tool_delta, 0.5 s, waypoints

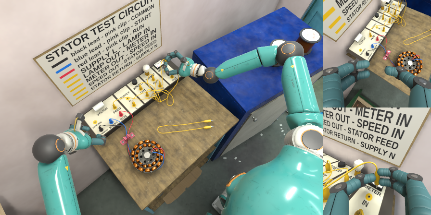R -10 831 687, -86 15 49, 43 -32 85, 3, tips 0 -11 130, 12 9 130, -12 10 131. L -263 726 281, 14 86 50, 94 4 -34, 29, tips 0 24 130, 12 -23 131, -12 -22 131. Base. Camera 942, -3 88 46, 100 3 0

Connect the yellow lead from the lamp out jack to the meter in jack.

R484494511481496535497t500519485i500486491m500482490 L500500500500500500501t500500500i500500500m500500500 B500500500
